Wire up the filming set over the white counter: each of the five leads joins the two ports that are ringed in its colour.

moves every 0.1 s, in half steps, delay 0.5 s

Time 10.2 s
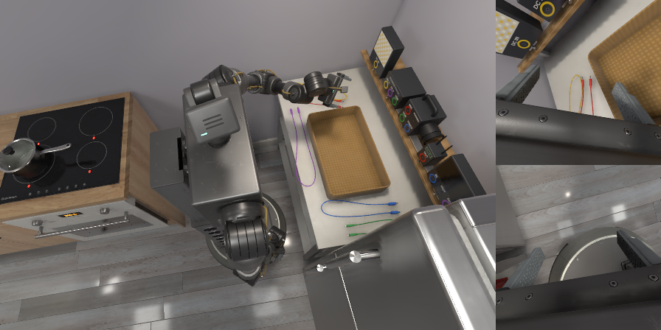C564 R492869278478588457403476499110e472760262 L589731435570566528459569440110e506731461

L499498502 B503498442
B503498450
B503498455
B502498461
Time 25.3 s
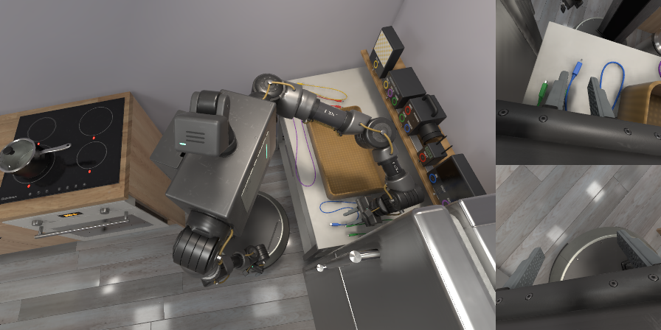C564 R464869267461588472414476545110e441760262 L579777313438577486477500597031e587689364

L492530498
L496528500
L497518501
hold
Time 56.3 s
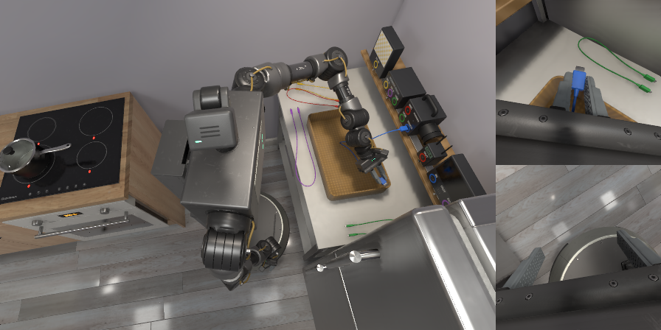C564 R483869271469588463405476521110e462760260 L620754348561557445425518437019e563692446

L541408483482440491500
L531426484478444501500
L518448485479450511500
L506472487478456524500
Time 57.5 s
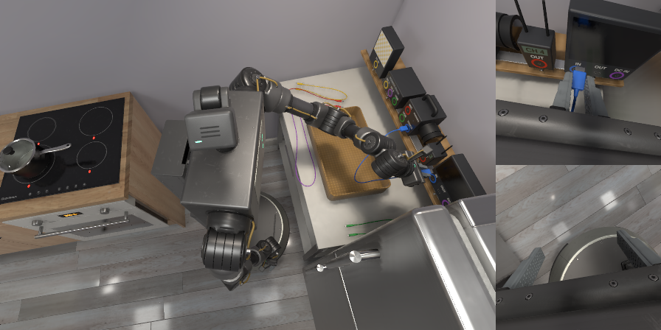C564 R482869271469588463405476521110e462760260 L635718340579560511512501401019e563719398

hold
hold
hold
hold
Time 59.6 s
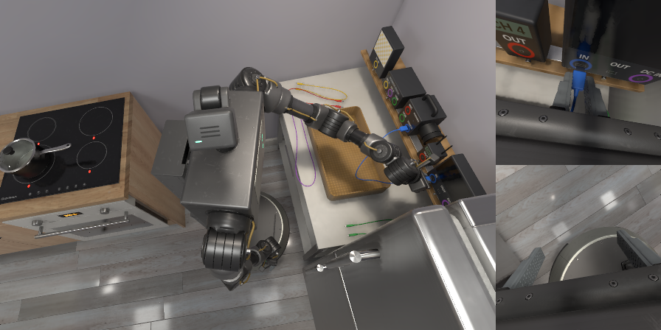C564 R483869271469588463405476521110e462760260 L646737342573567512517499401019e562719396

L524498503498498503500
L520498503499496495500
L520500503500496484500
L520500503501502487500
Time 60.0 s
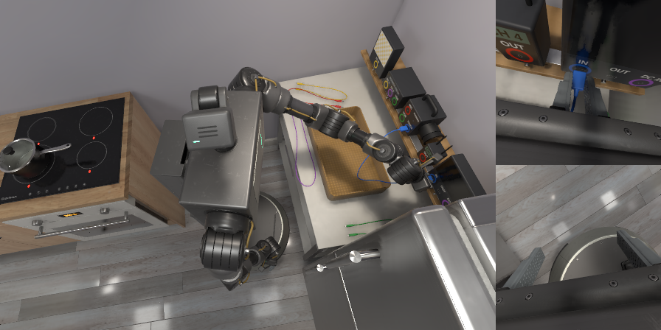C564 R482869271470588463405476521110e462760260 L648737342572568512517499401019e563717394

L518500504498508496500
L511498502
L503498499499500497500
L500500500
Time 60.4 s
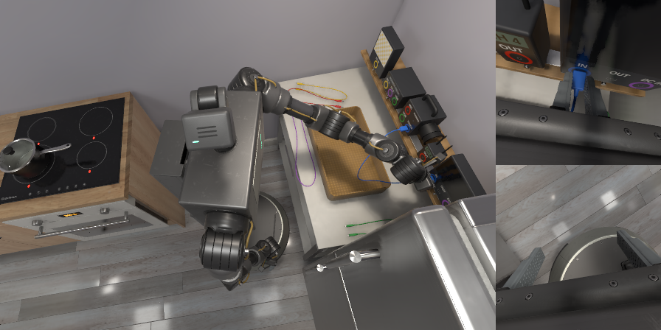C564 R482869271470588463405476521110e462760260 L649737342571569513518500402019e563717393

hold
hold
L498498499
hold
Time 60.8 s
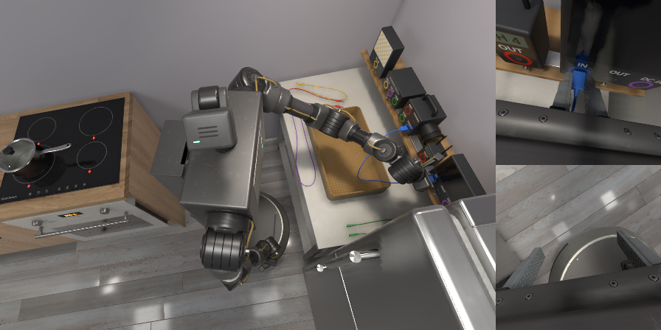C564 R482869271470588463405476521110e462760260 L649737342573568511516499401019e563717395

L497498498
hold
hold
L498498499500500500513
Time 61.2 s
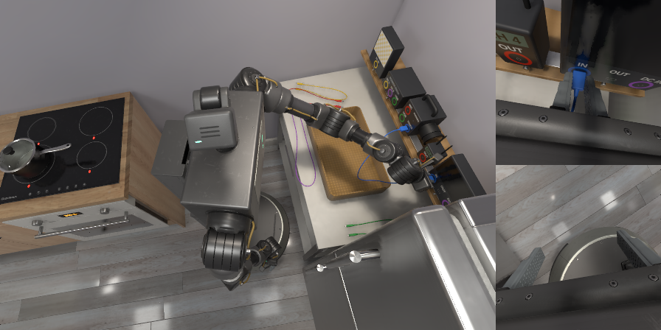C564 R483869271470588463405476521110e462760260 L649737342574567512516499401019e563717396

L500498500
hold
L496498500
L482486496
L462474493
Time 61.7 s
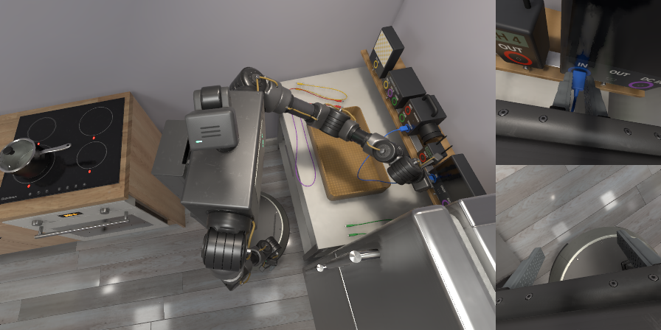C564 R483869271469588463405476521110e462760260 L649737342574567512516499401019e563717396

L438464490
L425464489
L423470488
L432478489
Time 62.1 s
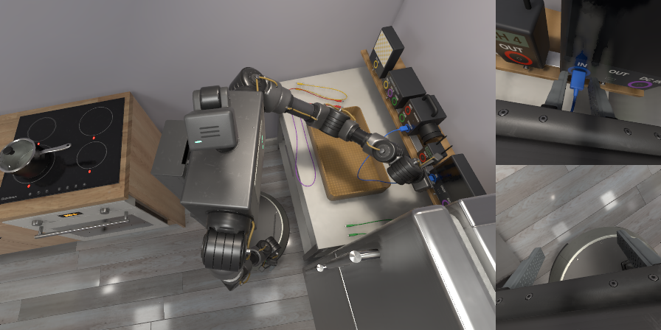C564 R483869271469588463405476521110e462760260 L648736342574567512516499401032e563718396

L456488495
hold
L497500501
L500500500
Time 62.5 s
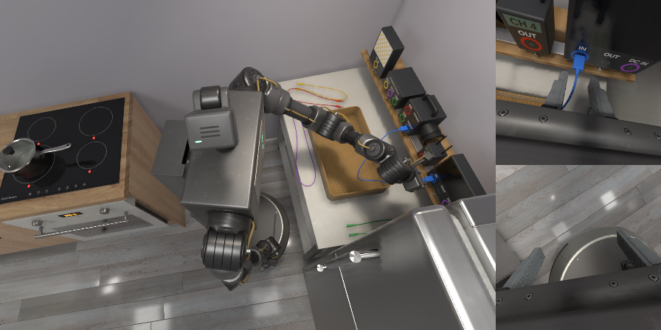C564 R482869271470588463405476521110e462760260 L634729339574567511516499401032e559723395

hold
L496502491497506498511
L492508474494520491500
L489516456490534485500
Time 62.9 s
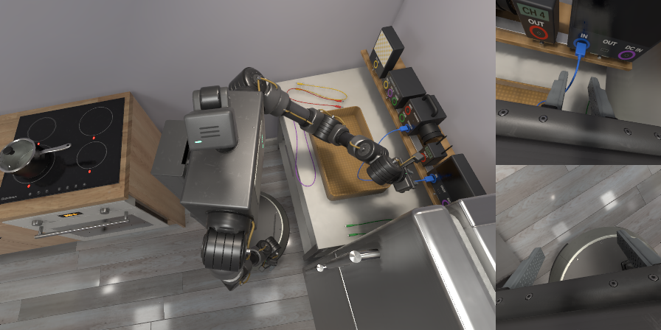C564 R482869271469588463405476521110e462760260 L629728339574567511516499401032e558725394

L487520445487546478500
L481522435484552476500
L478524433484556476500e524460592
L477524434486556477500e533440588
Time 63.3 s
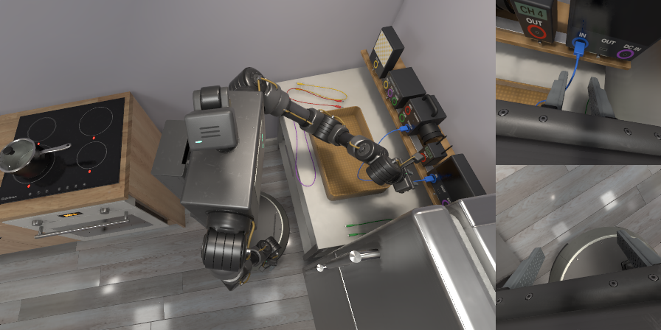C564 R483869271469588463405476521110e462760260 L629728337575566509514498401032e557725394

L475526438487556478500
L473528441490556478500
L469528446494558475500
L469530451500558477500
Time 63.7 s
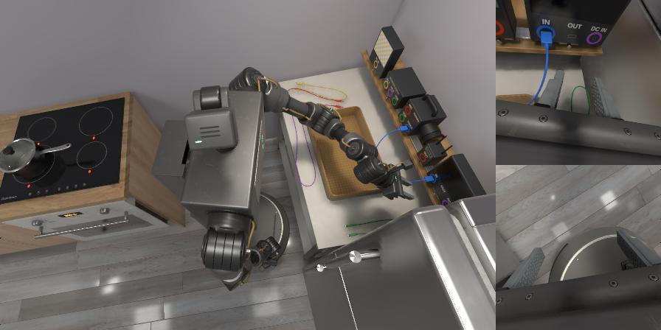C564 R483869271469588463405476521110e462760260 L626732326582554480483490402043e557726405

L468534457505556477500e503488518
L469536462511556478500
L468538469515556479500
L468540476521554480500
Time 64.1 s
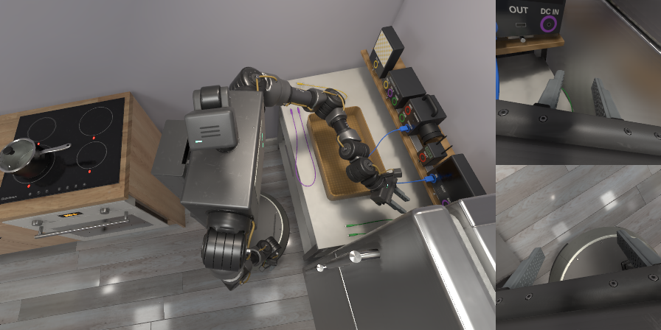C564 R483869271469588463405476521110e462760260 L620738313573538443442490419043e561717420

L466542482523554481500
L468544487525552485500
L469544493526552488500
L468546499529552492500
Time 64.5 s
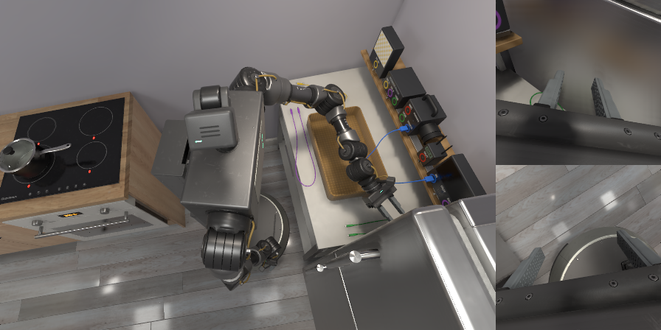C564 R483869271469588463405476521110e462760260 L614744306556533424419502442043e562715422

L468548506532552494500e535440462
L468548514534552497500
L470546519535550500500
L471546525537548504500
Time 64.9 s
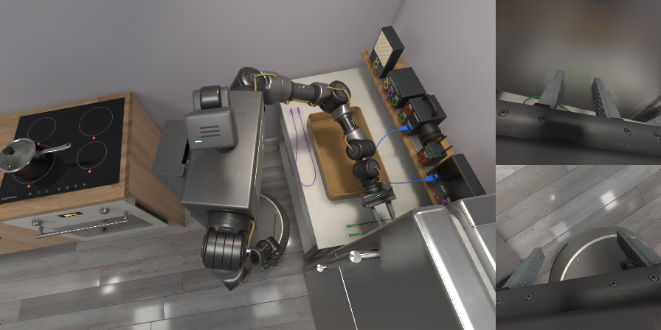C564 R482869271469588463405476521110e462760260 L607753302527542413404521481043e566708419

L471546529539548505500
L472544530539548505500
L471544532539548505500
L475540529535544505500
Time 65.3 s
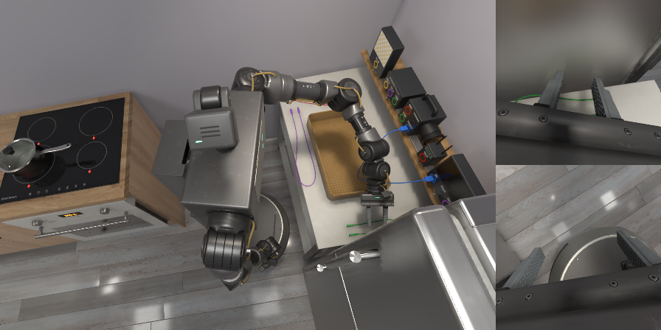C564 R483869271469588463405476521110e462760260 L601763305498560420405523519043e573697411

L480534525530538504500
L487522518521526504500
hold
L498504503
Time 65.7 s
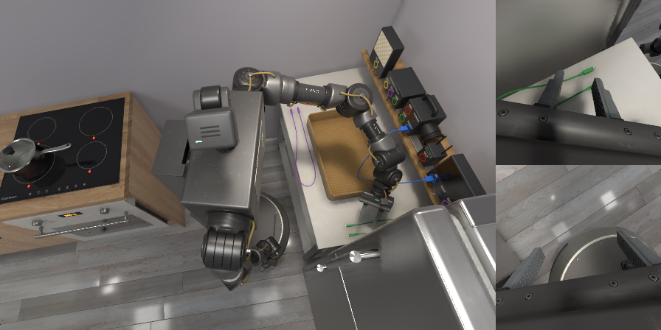C564 R483869271469588463405476521110e462760260 L596772310474577442416511553043e576687394

L499502502
hold
L497504498
L488524488501502498500
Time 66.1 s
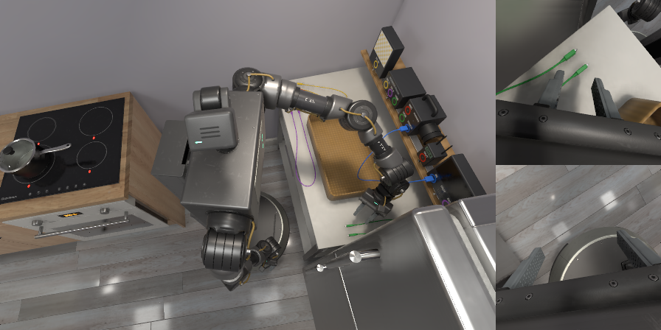C564 R483869271469588463405476521110e462760260 L593776314462584460427500569043e574685380

L476548478
L472560476500504500500
L476558478
L483548485
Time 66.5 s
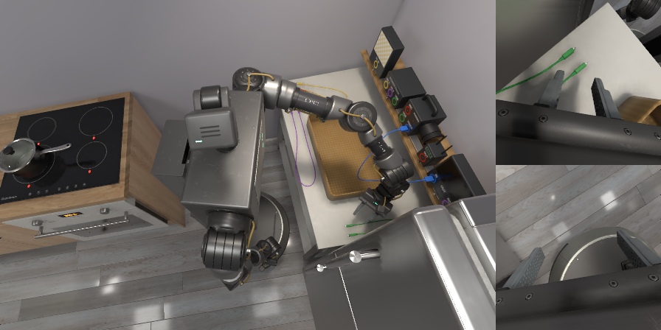C564 R483869271469588463405476521110e462760260 L593776314462584461428500569043e574685378

L489540491
L496532495
L497530498
L498518499
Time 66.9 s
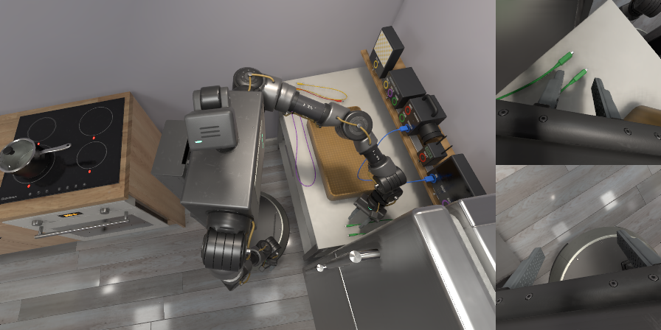C564 R483869271470588463405476521110e462760260 L589785311462584462429500570043e571690374

L498508499
L498504499500500500460
L498504499500500500460
L498504499500500500460
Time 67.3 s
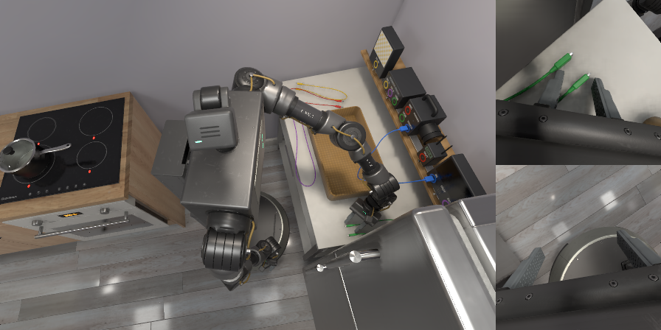C564 R483869271469588463405476521110e462760260 L587794309462584462429500570043e567698368

hold
hold
hold
hold
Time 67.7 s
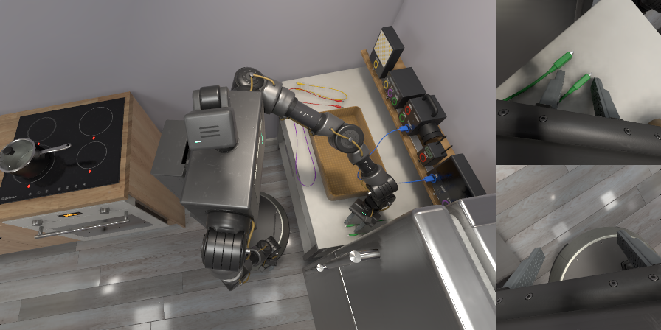C564 R482869271470588463405476521110e462760260 L587794309462584461429500570033e566699368

hold
hold
L498472499
L498438499
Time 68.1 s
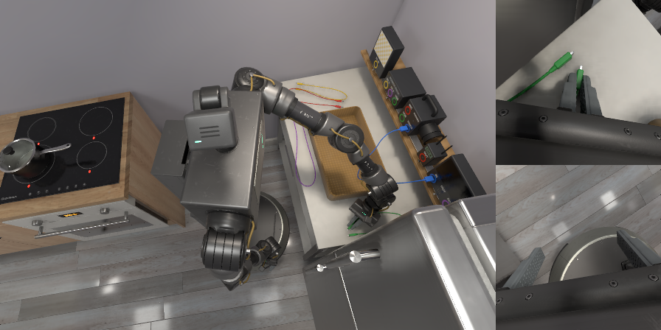C564 R482869271470588463405476521110e462760260 L587794309462584461429500570008e566699368

L499398502499494506500
L491378504495488516500
L482366506490480529500e535434585
L478362505486472538500
L477362507486468543500
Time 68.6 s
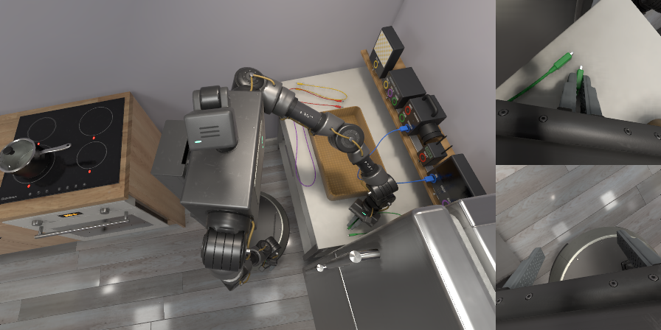C564 R482869271470588463405476521110e462760260 L586793309462584462429500571008e567698369

L480362506487468544500
L481360505486468543500
L484360504487468541500
L486360503487470541500
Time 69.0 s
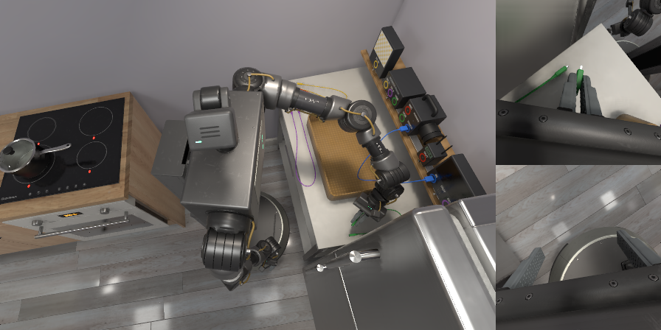C564 R482869271469588463405476521110e462760260 L584768309456577454423494563008e576682387

L490360501488470539500
L493362500487470537500e492508568
L497362501489470533500
L500360500489472533500
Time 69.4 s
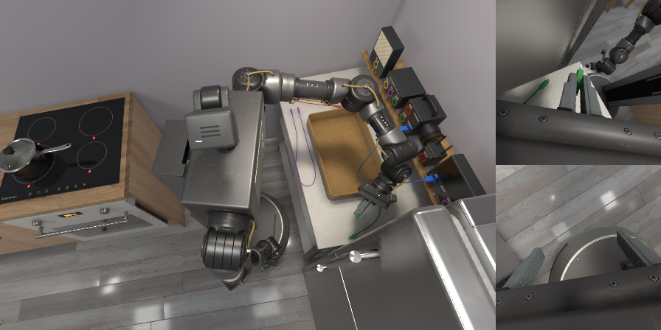C564 R483869271469588463405476521110e462760260 L581745310450562440415479548008e577680401

L501362498490472532500
L504364498491472530500
L505364496490472529500
L504366498490474529500
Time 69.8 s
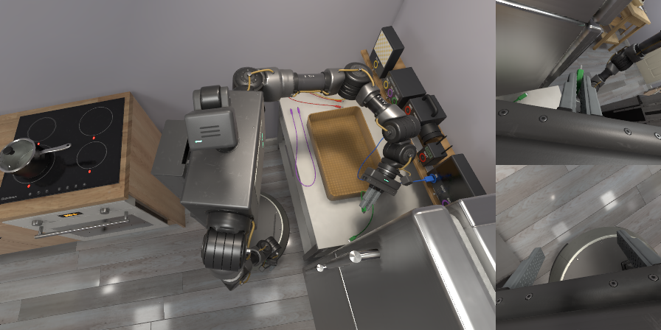C564 R483869271469588463405476521110e462760260 L579715310451542423415459531008e575682419

L504364498490474529500e499484513
L504366498492474528500
L505364499491472530500
L505364499491472530500
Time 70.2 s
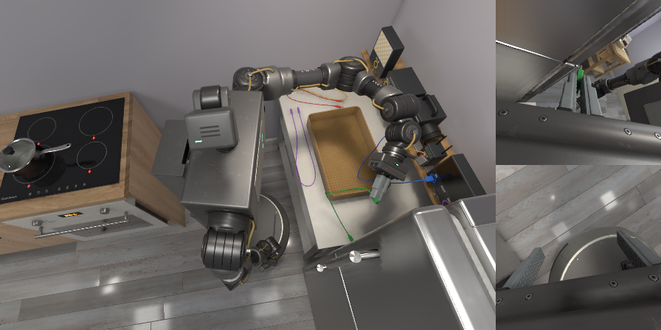C564 R483869271469588463405476521110e462760260 L579691310459530414419445519008e574682424

L505368499491474527500
L503386499493478524500
L503416499493482519500
L502450501
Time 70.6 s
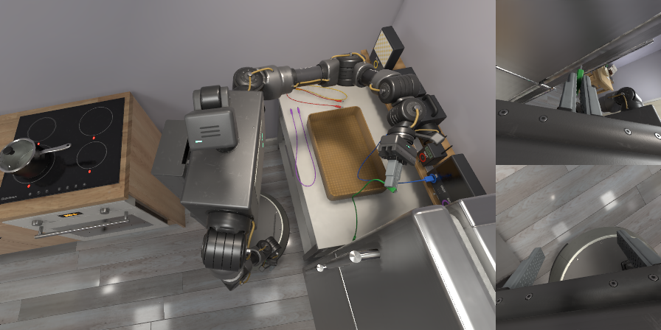C564 R483869271469588463405476521110e462760260 L580665310471518406428431509008e573679427

L502482501498496503500
L502498501
hold
hold
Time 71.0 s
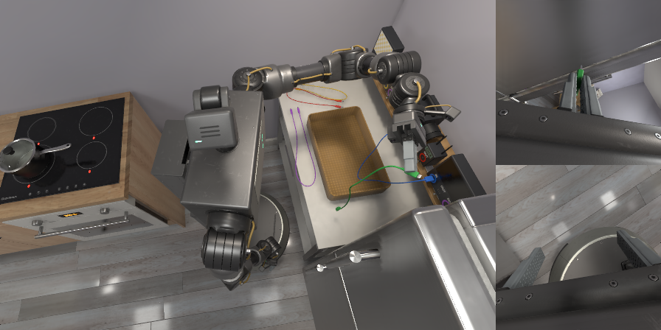C564 R482869271469588463405476521110e462760260 L581640310485509401441419502008e575672426

hold
hold
hold
hold
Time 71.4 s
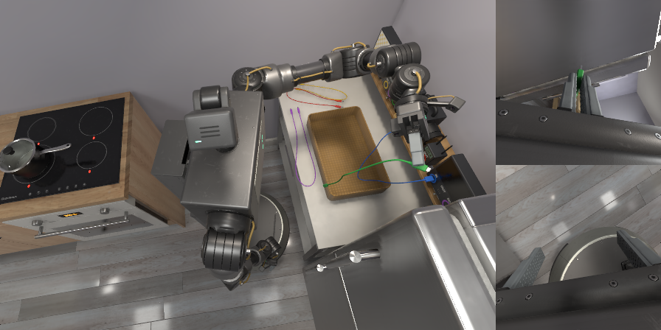C564 R483869271469588463405476521110e462760260 L581633310490506401445417501008e575669425

hold
hold
hold
hold
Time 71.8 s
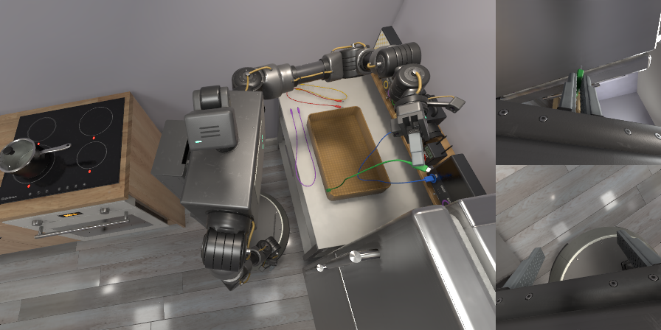C564 R483869271470588463405476521110e462760260 L581634310490506401445417501008e575669425

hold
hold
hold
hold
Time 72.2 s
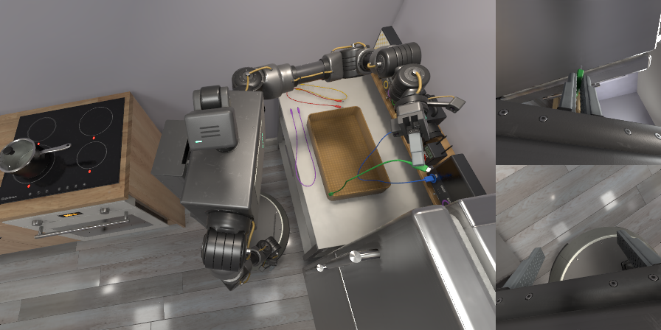C564 R483869271469588463405476521110e462760260 L581634310490506401445417501008e575669425

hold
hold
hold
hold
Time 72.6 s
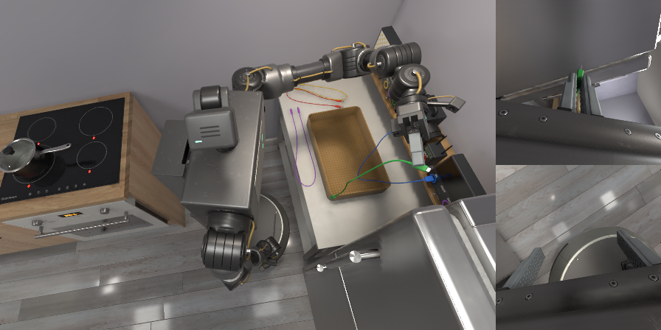C564 R483869271469588463405476521110e462760260 L581634310490506401445417501008e575669425

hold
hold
L503498530499498502500
L505498561498496503500e481508559
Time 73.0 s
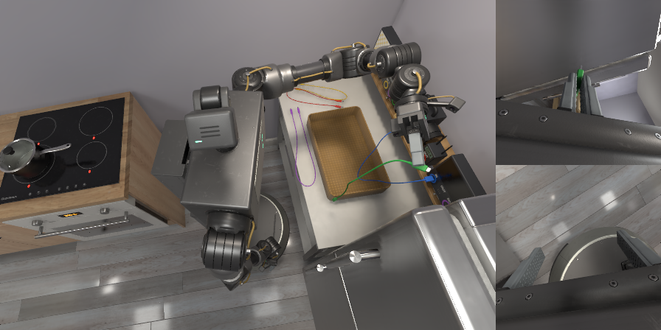C564 R483869271469588463405476521110e462760260 L581634310490506401445417501008e575669425

L507498593498494503500
L506498606498494503500
L507500607498494503500
L508500603497496505500
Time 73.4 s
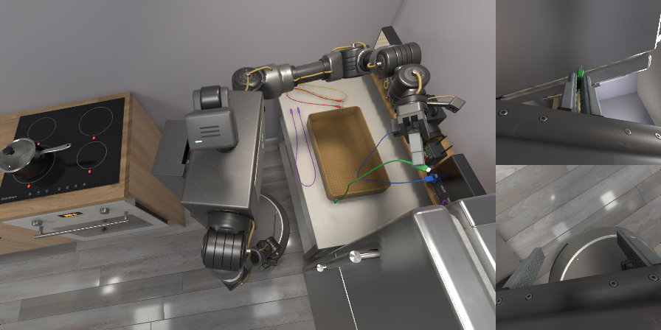C564 R483869271469588463405476521110e462760260 L581634310490506401445417501008e575670426

L507498600497496505500
L508498606497494505500
L507498607498494503500
L507498607496494502500
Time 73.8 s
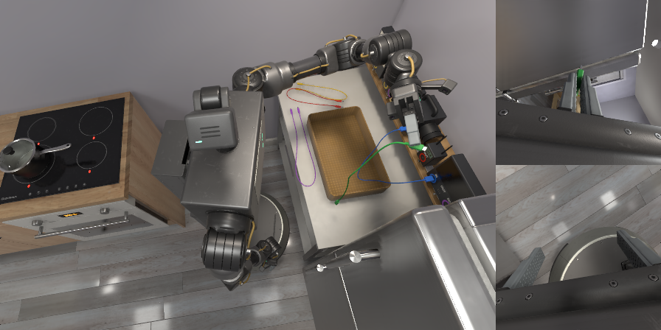C564 R483869271470588463405476521110e462760260 L583633328494504400447415500008e568672443

L508498606496494502500e435506573
L508502603497494505500
L508508603497494505500
L509522601497494505500
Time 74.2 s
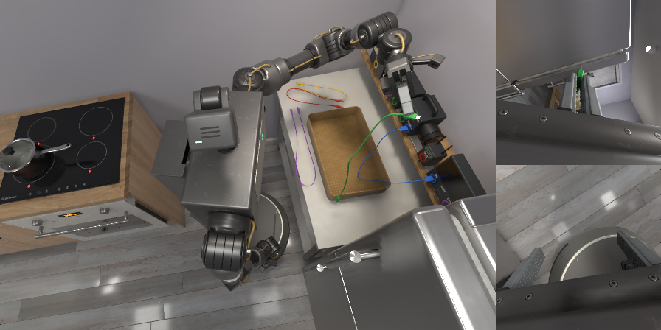C564 R483869271469588463405476521110e462760260 L584633345497502400449414499008e561675454

L509550597499494506500
L510576591499492506500
L510598581499492506500
L509610573500492507500
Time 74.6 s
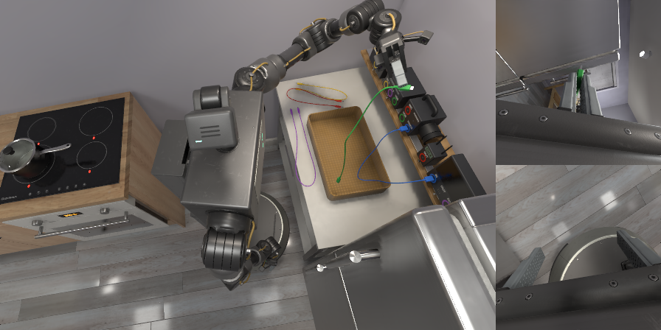C564 R483869271469588463405476521110e462760260 L585633366501500400451413499008e548677469

L509616571500492507500
L510616569500492507500e424500533
L510614569500492507500e432492527
L510614569500492507500
